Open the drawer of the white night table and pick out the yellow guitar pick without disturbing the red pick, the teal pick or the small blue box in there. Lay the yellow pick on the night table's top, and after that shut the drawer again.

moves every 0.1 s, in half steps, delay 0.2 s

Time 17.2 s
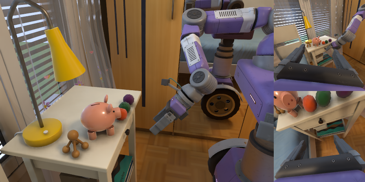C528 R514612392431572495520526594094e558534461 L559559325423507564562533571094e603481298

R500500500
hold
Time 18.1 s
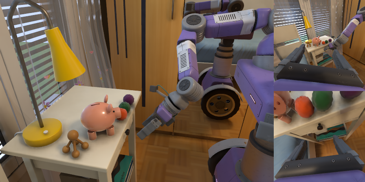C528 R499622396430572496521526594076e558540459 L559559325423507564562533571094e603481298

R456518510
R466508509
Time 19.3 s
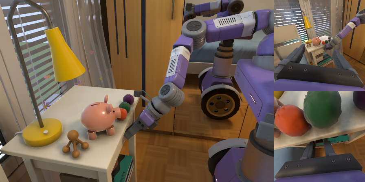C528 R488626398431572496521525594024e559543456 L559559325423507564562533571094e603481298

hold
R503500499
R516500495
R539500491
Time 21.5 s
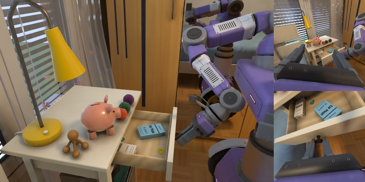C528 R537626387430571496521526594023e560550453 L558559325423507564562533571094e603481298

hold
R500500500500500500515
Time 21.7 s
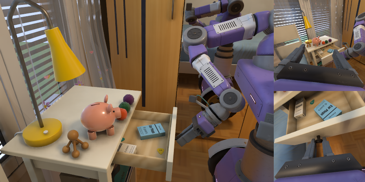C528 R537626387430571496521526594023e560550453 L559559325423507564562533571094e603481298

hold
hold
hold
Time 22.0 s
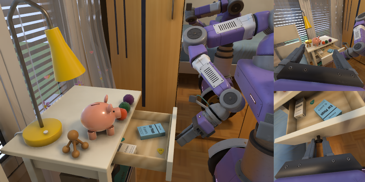C528 R537626387430571496521526594023e560550453 L559559325423507564562533571094e603481298

hold
hold
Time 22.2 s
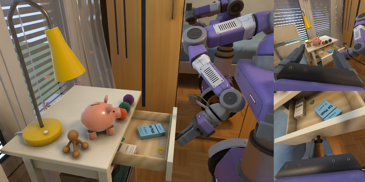C528 R537626387430571496521526594038e560550453 L559559325423507564562533571094e603481298

R502496501
R507468499500498491500
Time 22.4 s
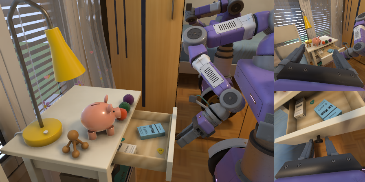C528 R537626387430571496521526594038e560550453 L559559325423507564562533571094e603481298

R513430498502498483500
R502416496505498478500
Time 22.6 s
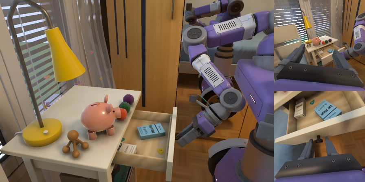C528 R537624387431573496521525594038e559548454 L559559325423507564562533571094e603481298

R484426496508496472500
R464454492508496468500
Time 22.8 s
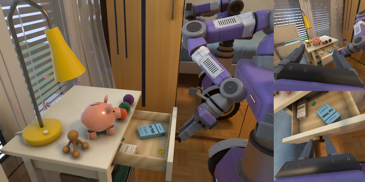C528 R538614387437578497522522595038e558541456 L559559325423507564562533571094e603481298

R449482486507496465500
R438498485507496465500
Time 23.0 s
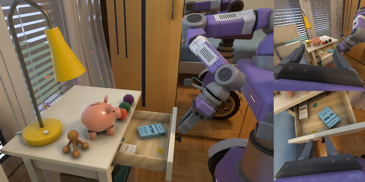C528 R535609386447585499523516596038e558535457 L559559325423507564562533571094e603481298

R440504486507496465500
R454510493507496465500
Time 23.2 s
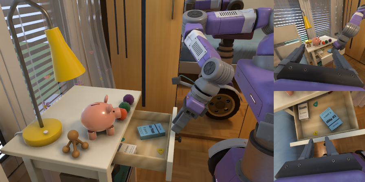C528 R528608384458591501523510597038e557533456 L559559325423507564562533571094e603481298

R474516502506496467500
R489512503504496480500
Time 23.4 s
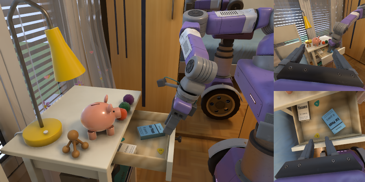C528 R522610383473596503523503597038e557534452 L559559325423507564562533571094e603481298

R497504501502498492500
R500500500
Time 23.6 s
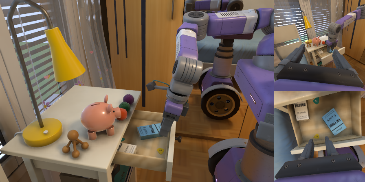C528 R521611384479598504522501598038e557535450 L559559325423507564562533571094e603481298

hold
R499502502500500500503
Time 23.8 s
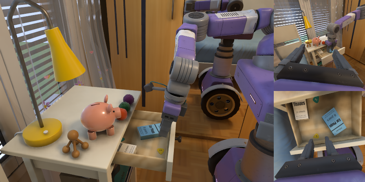C528 R521611384480598504522500598038e557535450 L559559325423507564562533571094e603481298

R495516493498502492500
R491532484495502479500
R488542475494502474500
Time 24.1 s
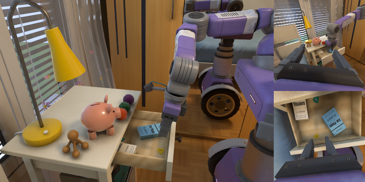C528 R521612383482598504522500597038e557536449 L559559325423507564562533571094e603481298

R487544477494504474503
R494548486496502482500
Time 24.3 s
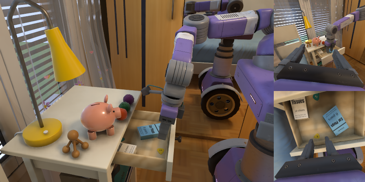C528 R520615381490599502523500597041e557540444 L559559325423507564562533571094e603481298

R498552495
R501546498
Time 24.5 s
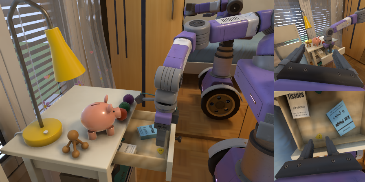C528 R518620379499600501524500597041e558544439 L559559325423507564562533571094e603481298

R499534502
R499522502
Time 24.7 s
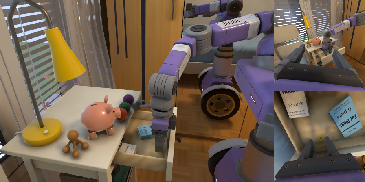C528 R518626379500600500524500597041e559547438 L559559325423507564562533571094e603481298

R500514500
R500508500
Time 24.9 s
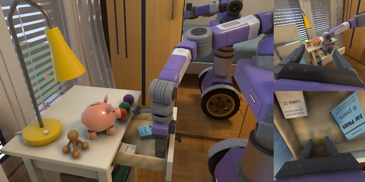C528 R518629379500600500524500597041e559548437 L559559325423507564562533571094e603481298

R500508500
hold
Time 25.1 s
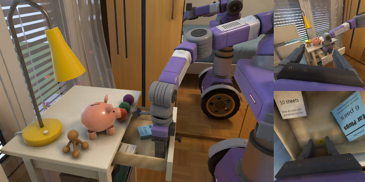C528 R518630379500600500524500597041e559548437 L559559325423507564562533571094e603481298

R500508500500500500497
hold
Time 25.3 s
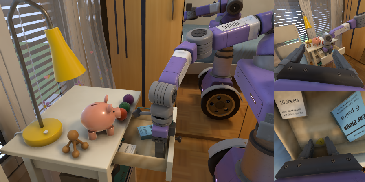C528 R518630379500600500524500597041e559549437 L559559325423507564562533571094e603481298

hold
R499508502500500500497
hold
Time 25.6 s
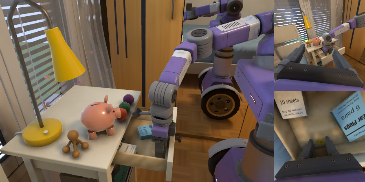C528 R518630379500600500524500597039e559549437 L559559325423507564562533571094e603481298

R500508500500500500497
hold
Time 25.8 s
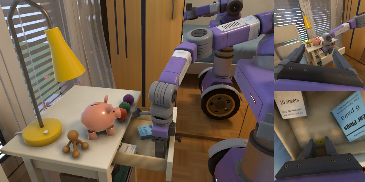C528 R518630379500600500524500597037e559549437 L559559325423507564562533571094e603481298

R500508500500500500497
hold
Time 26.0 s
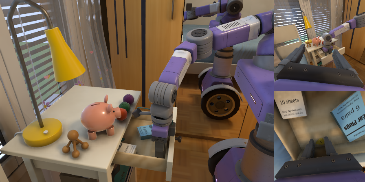C528 R518630379500600500524500597035e559549437 L559559325423507564562533571094e603481298

R500508500500500500497
hold
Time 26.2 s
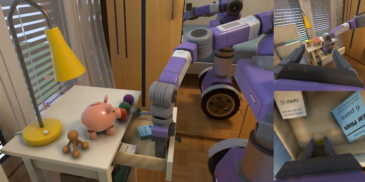C528 R518630379500600500524500597032e559549437 L559559325423507564562533571094e603481298

R500508500500500500497
hold
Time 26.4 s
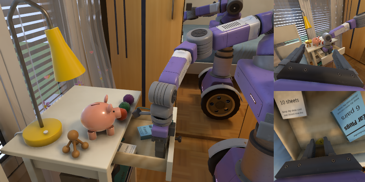C528 R518630379500600500524500597030e559549437 L559559325423507564562533571094e603481298

hold
R499504502
R501494503
R502478501
R500452500
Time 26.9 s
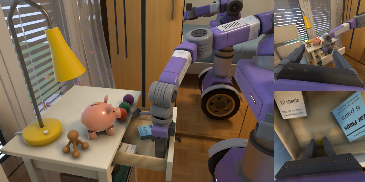C528 R518630379500600500524500597030e559548438 L559559325423507564562533571094e603481298

R500434500e493470517
R498420499
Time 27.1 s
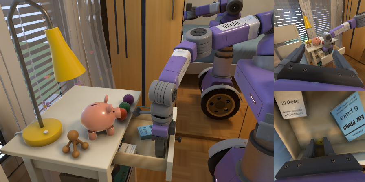C528 R519627379500600500524500597030e558546439 L559559325423507564562533571094e603481298

R500428500
R501458498
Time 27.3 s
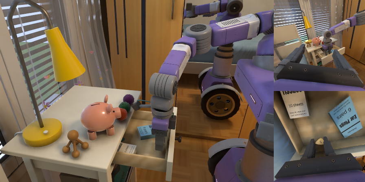C528 R518619379500600500524500597030e558542441 L559559325423507564562533571094e603481298

hold
hold
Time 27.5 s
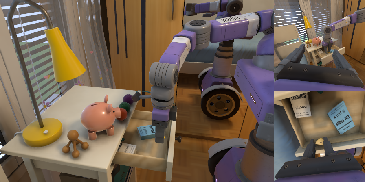C528 R518612379500600500524500597030e557539442 L559559325423507564562533571094e603481298

hold
hold
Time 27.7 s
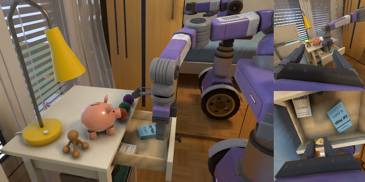C528 R518611379500600500524500597030e557539441 L559559325423507564562533571094e603481298

R489464512495494513500
R476428523490490527500
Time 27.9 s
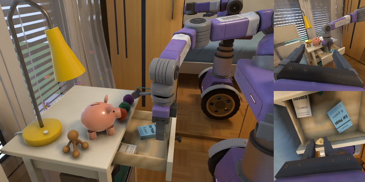C528 R518611379500600500524500597030e557539441 L559559325423507564562533571094e603481298

R469416533487488532500
R465430536487486532500e506468578
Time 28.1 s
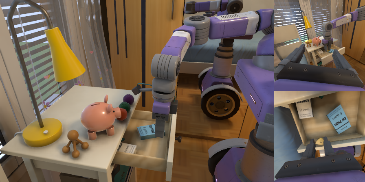C528 R516604381490599496520506598030e557534449 L559559325423507564562533571094e603481298

R448450551494482528500
R432470568502480526500
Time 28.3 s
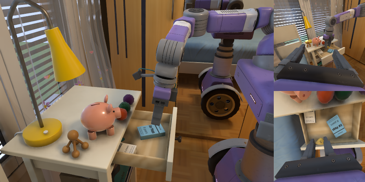C528 R512596385479597491514512598030e557530457 L559559325423507564562533571094e603481298

R424486577505482525500
R422496578506484523500
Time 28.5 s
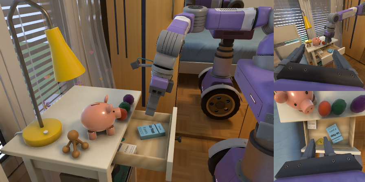C528 R505592392470595489505513599030e559528463 L559559325423507564562533571094e603481298

R422502578508484515500
R422500578510484510500
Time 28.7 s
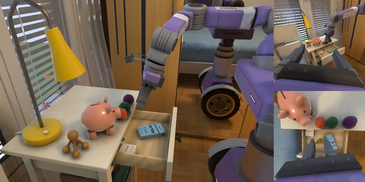C528 R497592400463592489498511599030e560527469 L559559325423507564562533571094e603481298

R424500577512486507500e500512504
R427504577513486505500
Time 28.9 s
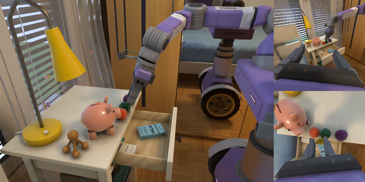C528 R488592409460591490492508599030e561527470 L559559325423507564562533571094e603481298

R435524565512488502500
R447540553510492503500
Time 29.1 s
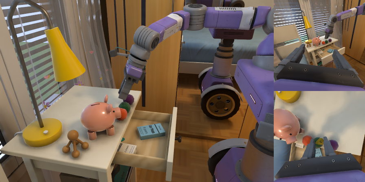C528 R480592417459591492486503599030e561529470 L559559325423507564562533571094e603481298

R466554534
R481556519
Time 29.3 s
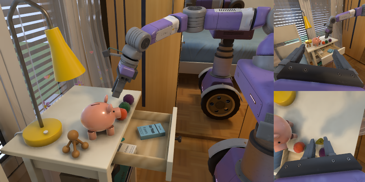C528 R474596423459591494483499599030e560532468 L559559325423507564562533571094e603481298

R492544507502500501500
R497528501
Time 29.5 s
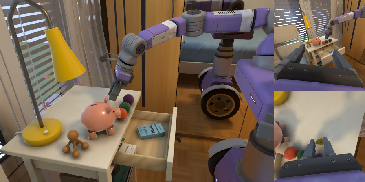C528 R472602425458591494483498599030e560536466 L559559325423507564562533571094e603481298

R500516500
R500510500500500500513
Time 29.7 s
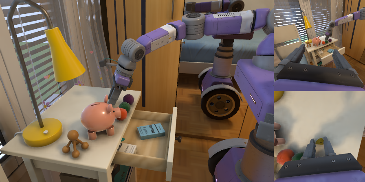C528 R471606425458591495483497598030e559537465 L559559325423507564562533571094e603481298

hold
hold
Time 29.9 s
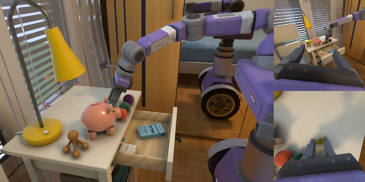C528 R471606425458590495483498598030e559538465 L559559325423507564562533571094e603481298

hold
R502506501
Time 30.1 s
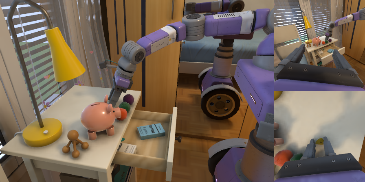C528 R471606425458591495483498598031e560538465 L559559325423507564562533571094e603481298

hold
hold
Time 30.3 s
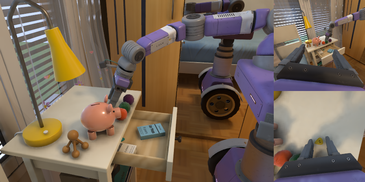C528 R471606426458590495483497599042e560538466 L559559325423507564562533571094e603481298

hold
R501472494498502499500
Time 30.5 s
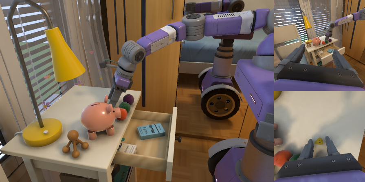C528 R471606426458590495483497599042e560538466 L559559325423507564562533571094e603481298

R506440494498504499500
R521422486499506502500
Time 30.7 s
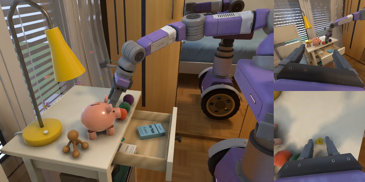C528 R471605426458591495483498599043e560537466 L559559325423507564562533571094e603481298

R545432476501508503460
R569460464501508503460e512466536
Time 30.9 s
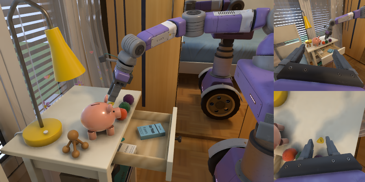C528 R473596425457590496486498599043e560531468 L559559325423507564562533571094e603481298

R585490455500508500460
R593504450500508500466
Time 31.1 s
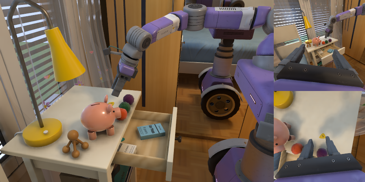C528 R480591421456590497489497599035e561527472 L559559325423507564562533571094e603481298

R594504448500506500500
R594510448500506500500
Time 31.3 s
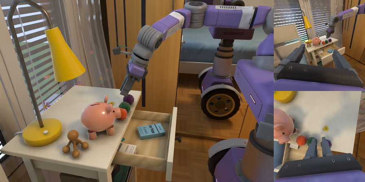C528 R490591416456590498492498600006e562525474 L559559325423507564562533571094e603481298

R594514448498506499500e497504494
R593520450499506502500
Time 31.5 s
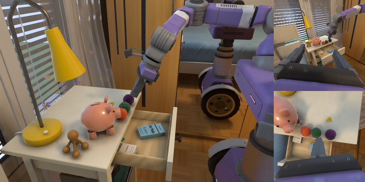C528 R500592410455589499494498600000e562523474 L559559325423507564562533571094e603481298

R590524451499506502500
R590530451500508500500
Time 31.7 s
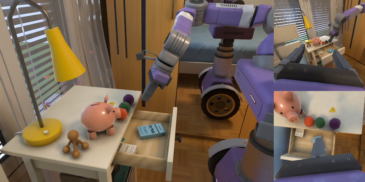C528 R510594405455589500496498600000e562524474 L559559325423507564562533571094e603481298

R590530451500508500500
R590530451499508502500e486528454
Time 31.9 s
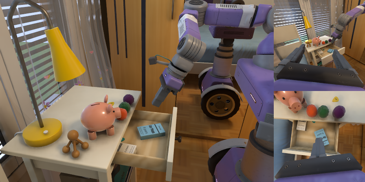C528 R520597400454589501499498600000e561525470 L559559325423507564562533571094e603481298

R589532452499508502500e487534448
R586538453500508500500e488540441
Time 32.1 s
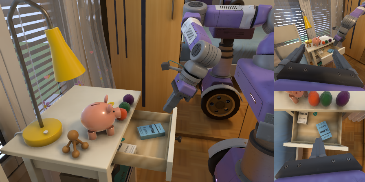C528 R530600394453588502501498600000e559528465 L559559325423507564562533571094e603481298

R577546457500508500500
R555570470499514502500
